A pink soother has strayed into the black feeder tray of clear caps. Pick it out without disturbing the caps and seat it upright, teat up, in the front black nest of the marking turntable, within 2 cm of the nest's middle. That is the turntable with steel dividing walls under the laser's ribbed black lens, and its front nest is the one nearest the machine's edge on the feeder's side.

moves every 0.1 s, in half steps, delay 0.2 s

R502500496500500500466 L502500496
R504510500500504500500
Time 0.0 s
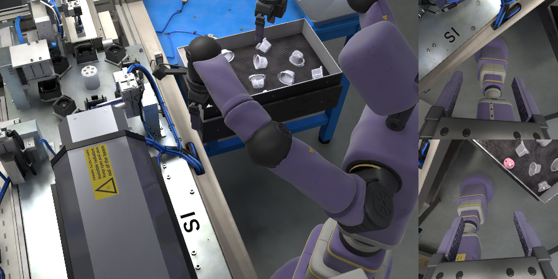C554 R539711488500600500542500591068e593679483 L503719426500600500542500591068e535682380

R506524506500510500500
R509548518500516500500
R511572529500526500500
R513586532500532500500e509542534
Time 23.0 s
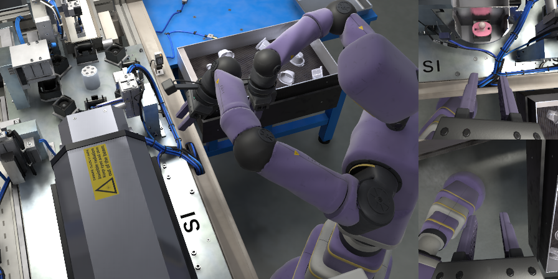C554 R534757458490599496474501597030e585702492 L489736435445583490482500598027e530693385

hold
L500498498
hold
hold
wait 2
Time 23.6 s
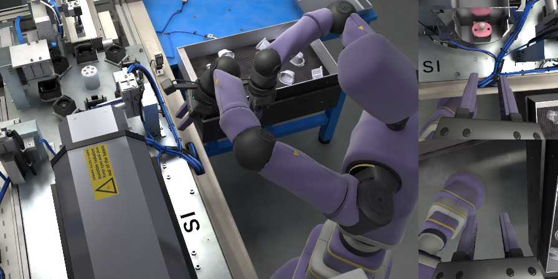C554 R534757458490599497474501597030e585702492 L488736435445583490482500598027e530693385

hold
hold
hold
hold
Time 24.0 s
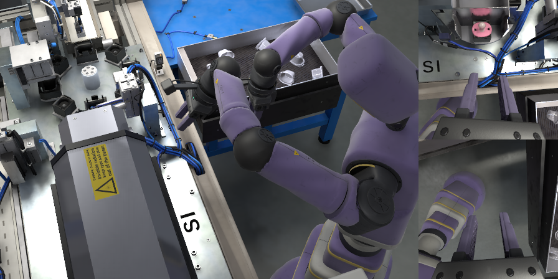C554 R534757458490599497474501597030e585702492 L488736435445583490482500598027e530693385

hold
hold
hold
hold
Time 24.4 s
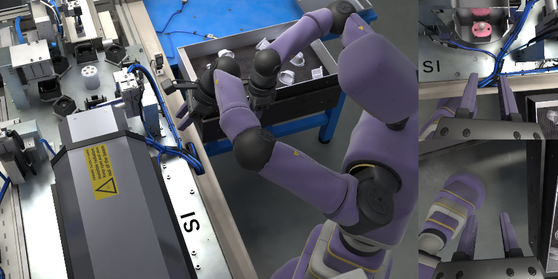C554 R534757458490599497474501597030e585702492 L488736435445583490482500598027e530693385

done
